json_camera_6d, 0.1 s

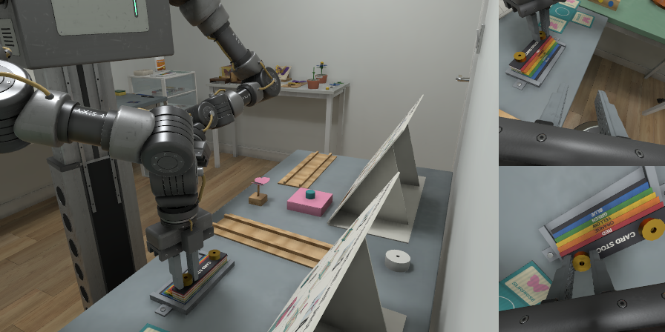R -118 206 688, 3 93 37, 72 -27 64, 22. L -178 46 868, -23 83 -51, -95 -8 29, 38. Base. Camera 487, -3 -93 -37
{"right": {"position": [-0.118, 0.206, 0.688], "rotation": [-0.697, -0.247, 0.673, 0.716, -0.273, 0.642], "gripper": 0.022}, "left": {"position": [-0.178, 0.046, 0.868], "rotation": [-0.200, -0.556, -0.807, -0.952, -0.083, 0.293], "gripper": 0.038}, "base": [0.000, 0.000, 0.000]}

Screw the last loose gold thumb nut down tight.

{"right": {"position": [-0.118, 0.206, 0.689], "rotation": [-0.700, -0.246, 0.670, 0.714, -0.274, 0.645], "gripper": 0.037}, "left": {"position": [-0.178, 0.046, 0.868], "rotation": [-0.200, -0.557, -0.806, -0.953, -0.083, 0.293], "gripper": 0.038}, "base": [0.000, 0.000, 0.000]}
